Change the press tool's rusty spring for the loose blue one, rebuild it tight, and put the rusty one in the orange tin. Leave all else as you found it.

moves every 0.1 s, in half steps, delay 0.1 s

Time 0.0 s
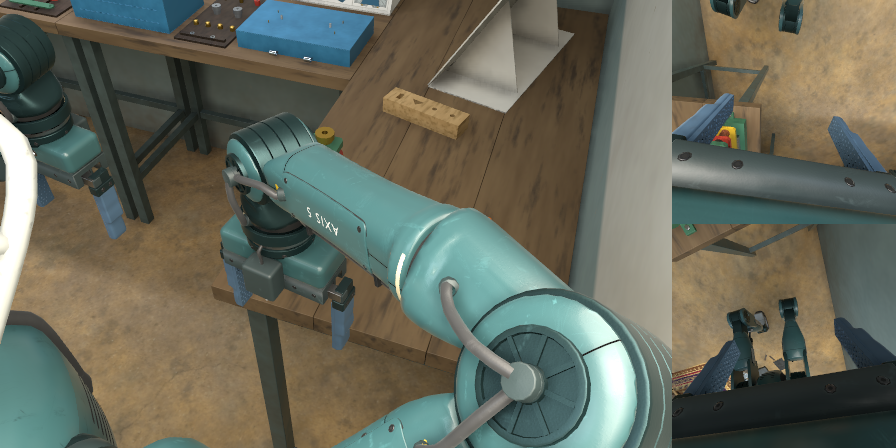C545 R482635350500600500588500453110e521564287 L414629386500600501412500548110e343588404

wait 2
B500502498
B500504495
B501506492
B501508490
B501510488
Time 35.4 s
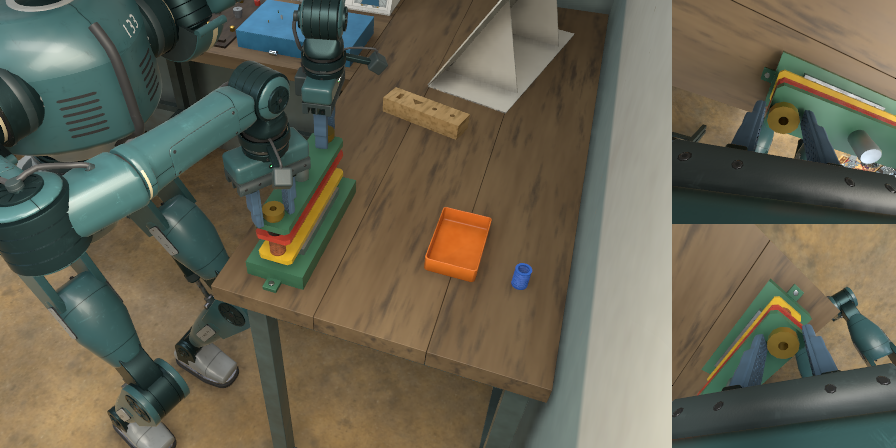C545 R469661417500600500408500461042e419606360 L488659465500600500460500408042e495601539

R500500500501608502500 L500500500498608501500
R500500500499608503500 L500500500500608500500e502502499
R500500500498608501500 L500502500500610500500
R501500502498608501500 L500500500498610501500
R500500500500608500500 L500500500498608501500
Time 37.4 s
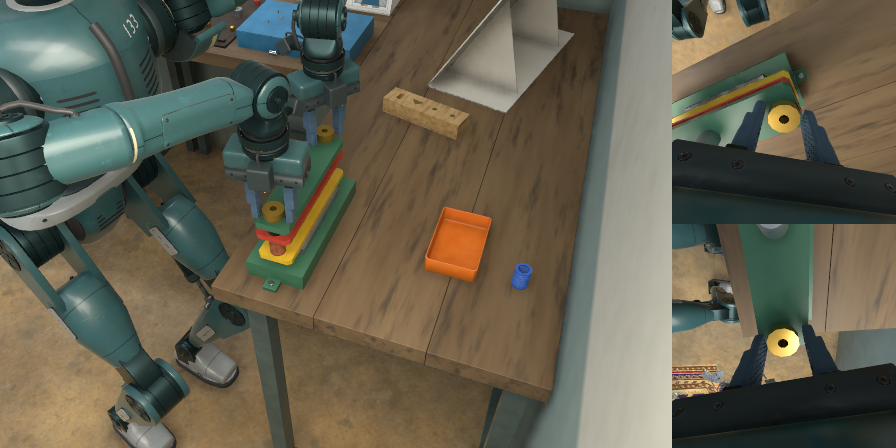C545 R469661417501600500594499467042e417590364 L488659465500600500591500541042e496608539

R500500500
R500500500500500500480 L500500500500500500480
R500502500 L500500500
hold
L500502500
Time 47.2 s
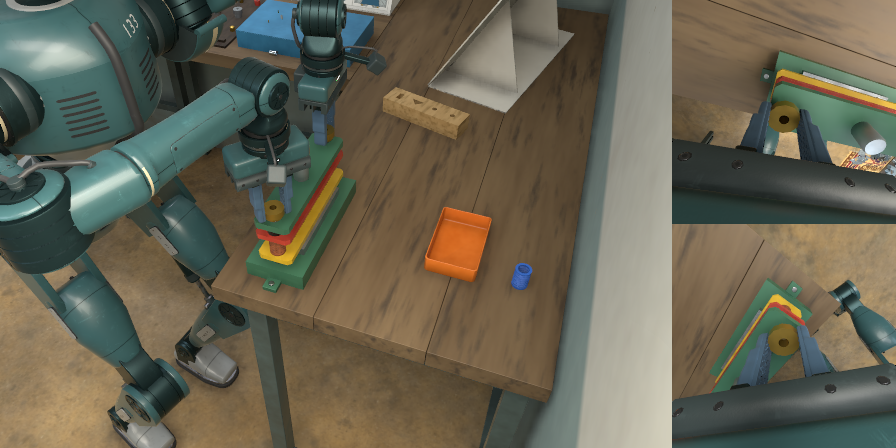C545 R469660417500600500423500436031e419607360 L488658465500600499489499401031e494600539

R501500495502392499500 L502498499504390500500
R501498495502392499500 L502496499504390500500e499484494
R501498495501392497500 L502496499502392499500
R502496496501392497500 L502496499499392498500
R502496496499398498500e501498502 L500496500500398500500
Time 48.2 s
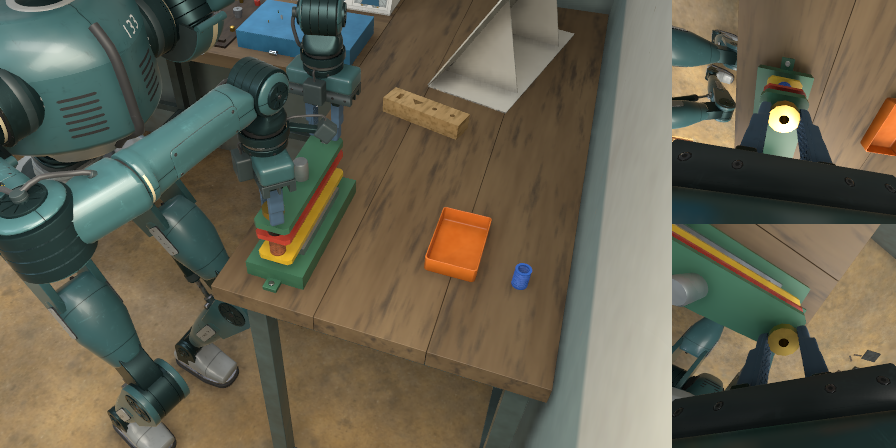C545 R469659417500600501539500408031e419610360 L488657465500600500592500461031e494598539

R503486498500506500500 L500488500500508500500
R507476496500516500500 L500476504500518500500
R522470489500542500500 L502468515500544500500e490492518
R541474478500568500500 L506470529500572500500e485502530
R564496467498588501500 L509490546498592501500e480522549
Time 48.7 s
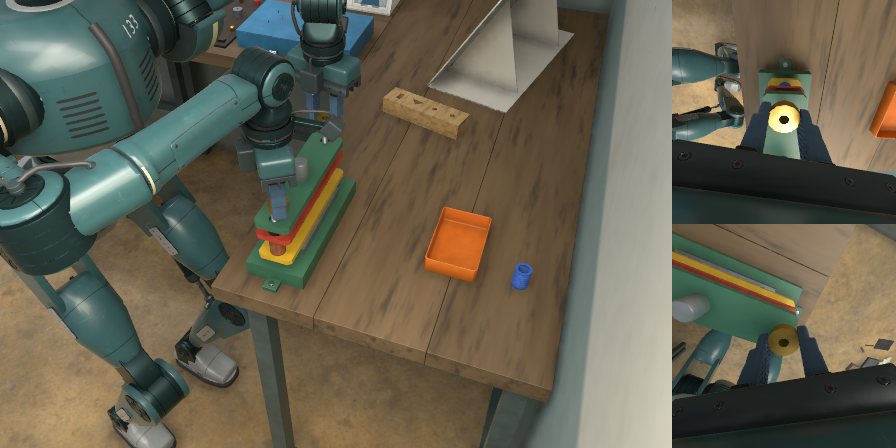C545 R474654414500600500511500401031e420606361 L489652468500600500575500434031e492597542

R579524460498596501500 L511514561498602501500e475540559
R580552459500600500500 L510536568500606500500e469546562
R573572462500602500500 L509550567500608500500
R558590468500602500500 L507560554500608500500
R542602477497600499500 L507570543500608500500
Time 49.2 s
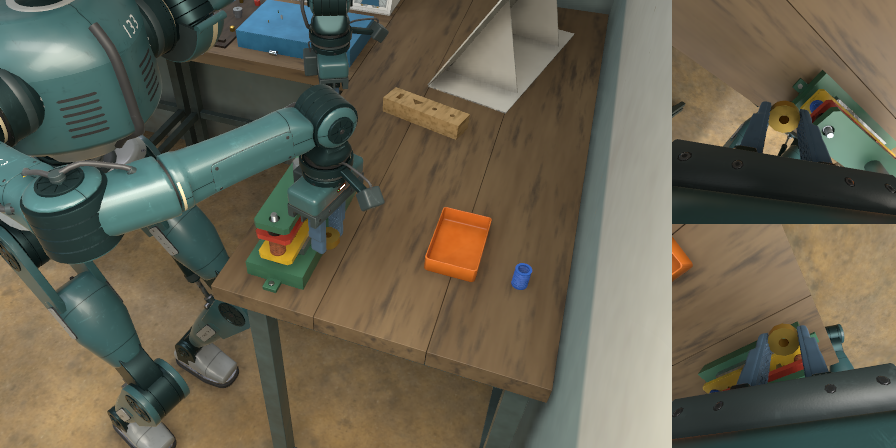C545 R492668405499600501429500430031e426613368 L491661484500600500491500400031e484609558

R526606485497592499500 L505578532500608500500
R514600492500580500500 L503582524498606501500
R506580499500554500500 L501584513498600501500
R502556499499528498500 L500580507499588498500
R500532500499510498500 L499566503499562498500e504506495
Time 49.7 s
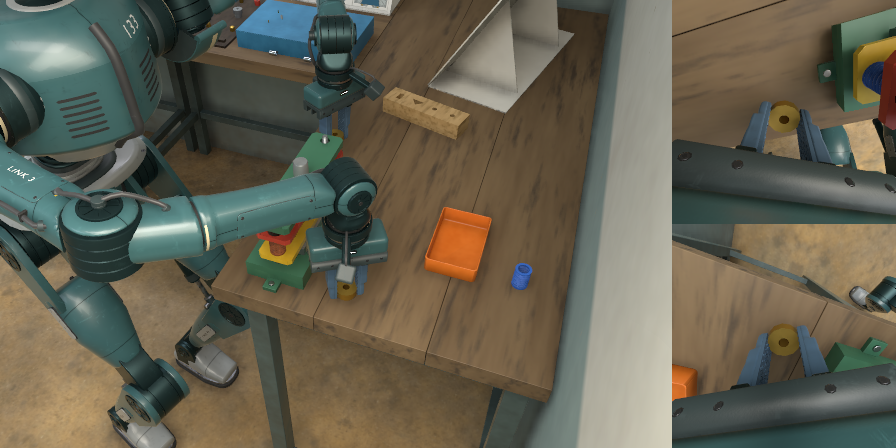C545 R496691403500600500402500482031e428624371 L492683489500600500416500446031e481616562

R500518500500502500521 L498550501500534500500e507500496
R500508500 L500530500500512500500e505498497
L500518500500504500521
L500506500
hold
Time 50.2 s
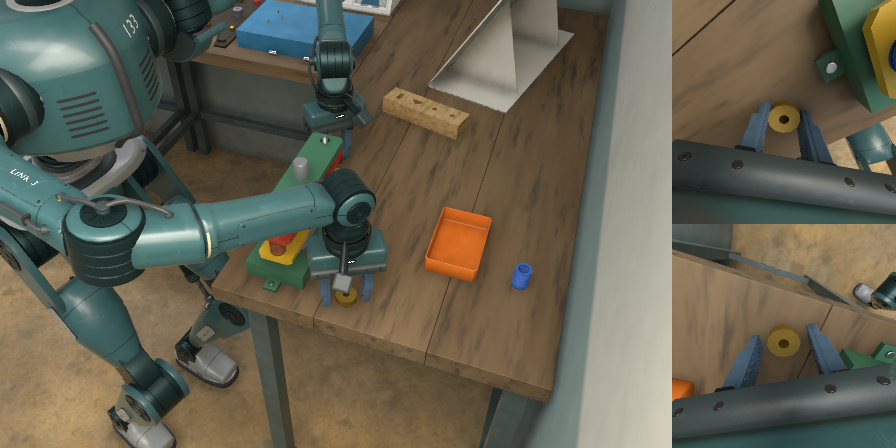C545 R496693402500600500402500483052e428625371 L492691489500600500408500460041e483616561

hold
L500500500
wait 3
R500488500 L500490500
R499470498 L500474500
R496442489 L500448500500502500500
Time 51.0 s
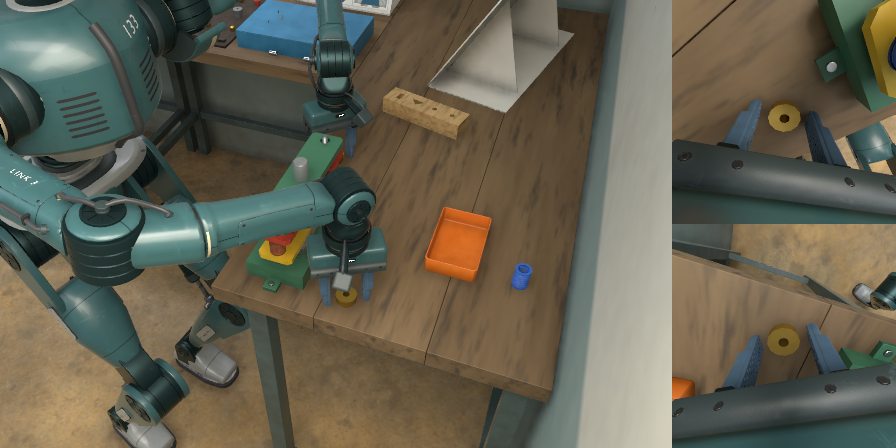C545 R496690402500600500402500483052e428624371 L492688489500600500408500460052e482616561

R490418476500500500528 L501426497500508500528
R482406455 L498406489500518500500
R476406435 L495396480500530500500
R472412421 L490396459500540500500
R471422420 L485406439500544500500e540442442
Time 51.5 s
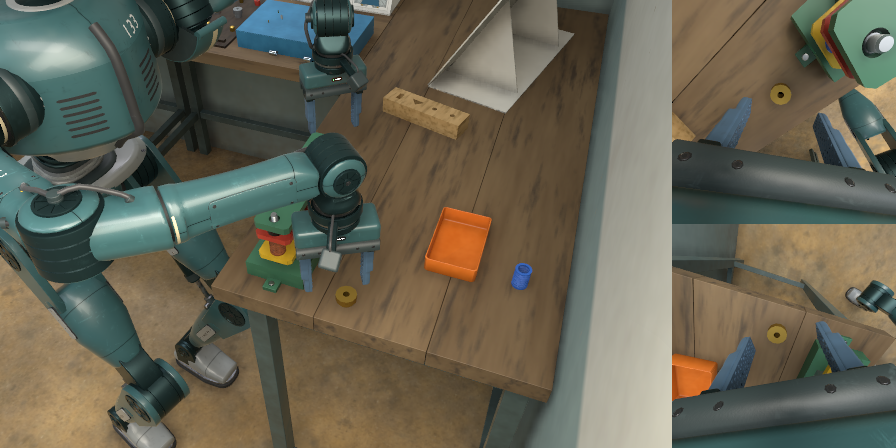C545 R491668389500600500401500483080e421612361 L491665485500600500402500479080e483611560

R476442435 L478426415501544502500
R483462456500500500500 L476446400501542502500
R493482481 L471466389498540501500
R497494495 L470476387498536501500
L470480387498536501500e528458379
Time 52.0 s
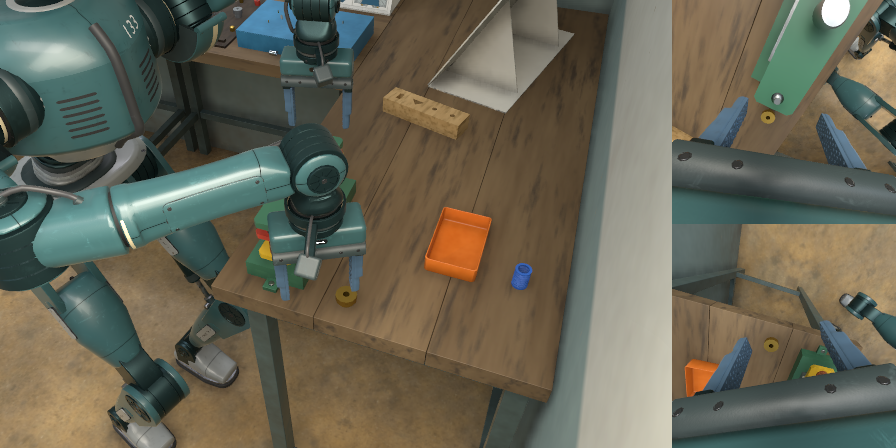C545 R487658379500600500401500483080e415608356 L484651459500600500401500516080e495596533

L472484394500534500500e518464385
L477488418497524499500
L486492448498514501500
L495496475498508501500
L498500489
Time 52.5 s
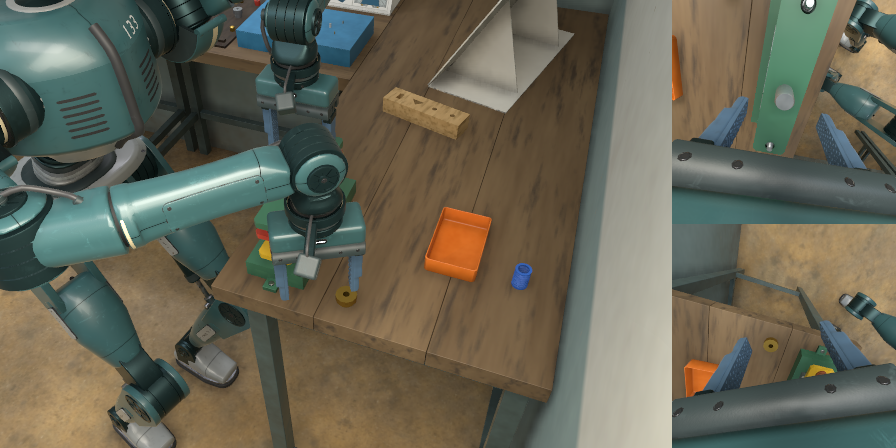C545 R487658379500600500401500483080e415608356 L479648441500600500407499535080e498591513

hold
hold
L500500500
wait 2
L500508500
L500518500
L500536500
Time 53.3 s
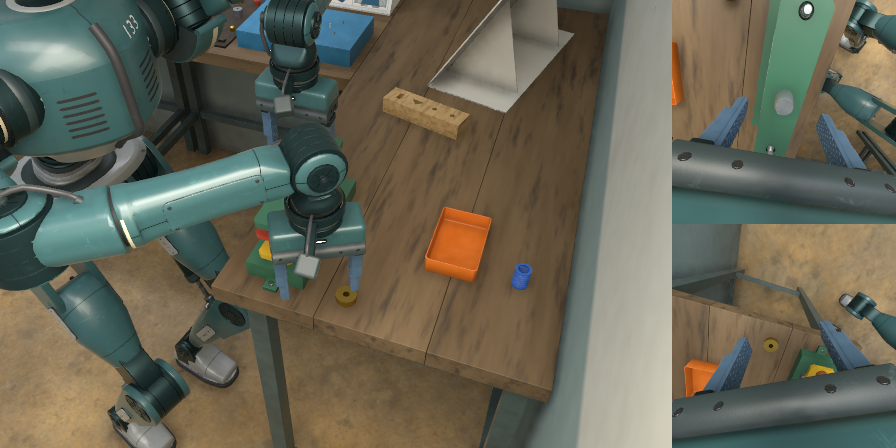C545 R487658379500600500401500483080e416608356 L479650441500600500407500536080e498592513

L500548500501502497500
L501554502
L500548500
L500536500
L500522500
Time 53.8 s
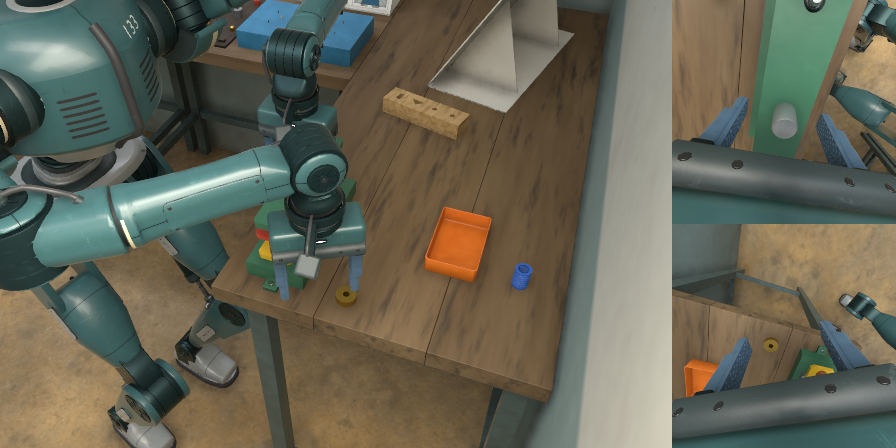C545 R487658379500600500401500483080e415608356 L479662441501600500407501537080e500597511

hold
hold
hold
L500500500500500500466
hold
hold
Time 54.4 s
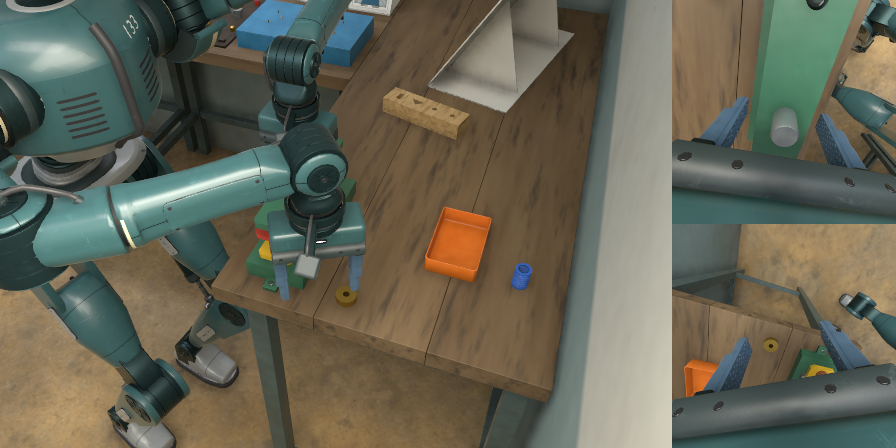C545 R487658379500600500401500483080e415608356 L479663441501600500407501537070e500597511

hold
hold
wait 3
L502494499
L502486499e498488504
L502470499e495480503
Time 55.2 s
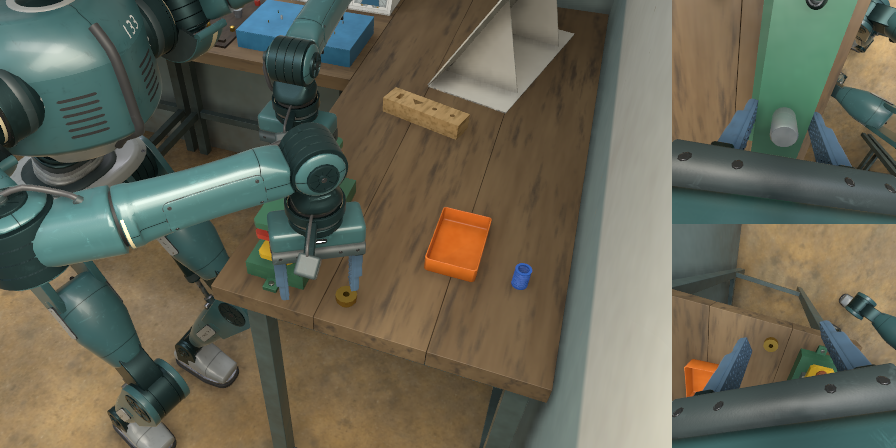C545 R487659379500600500401500483080e415608356 L479663441500600500407500537058e500597511

L503454501
L511442507
R499500503 L525444518
R498500515500504500500 L550452538
R493498535500508500500 L572472555
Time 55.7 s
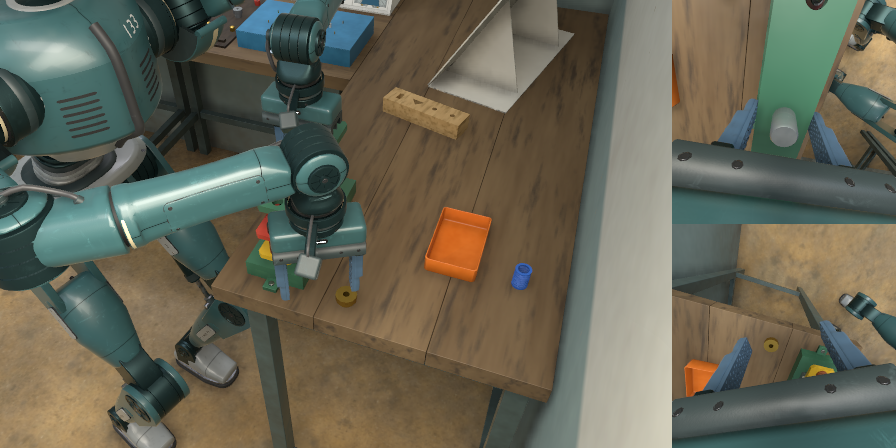C545 R488659379500600500401500483080e416608356 L483653443501600500407500537058e499594518

R489496564500514500500 L584496567
R486494587500520500500 L585514568e489528572
R485494600500524500500 L584522567e487526564
R482492603501526502500 L582528563e488528554
R482492603501526502500 L575542560e488528547
